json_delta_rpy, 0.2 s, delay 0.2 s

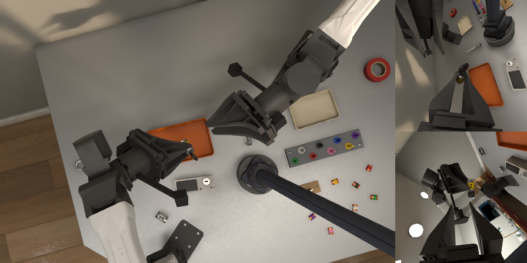R 157 -24 219, 29 95 -9, -48 6 -88, 36. L 177 49 182, -26 -75 -61, -25 66 -71, 18. Camera 147 49 989, 4 -6 -100, -83 -55 0

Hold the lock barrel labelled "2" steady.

{"left": {"position": {"x": -15.8, "y": -2.7, "z": -9.0}, "rotation": {"roll": 2.2, "pitch": -1.5, "yaw": -3.1}, "grip": 0.17}}
